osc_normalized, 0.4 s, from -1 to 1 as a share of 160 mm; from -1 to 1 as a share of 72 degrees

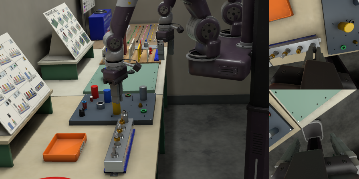R 352 -80 155, 0 0 -100, 0 -100 0, 94. L 311 429 120, 1 -1 -100, 2 -100 1, 11. Base. Camera -443 1526 648, 49 -80 -35, -86 -50 -6

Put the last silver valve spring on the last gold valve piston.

[-0.003, 0.001, 0.001, 0.000, 0.000, 0.000, -1.00, -0.272, 0.305, -0.075, 0.000, 0.000, 0.036, 0.85, 0.000, 0.000, 0.000]
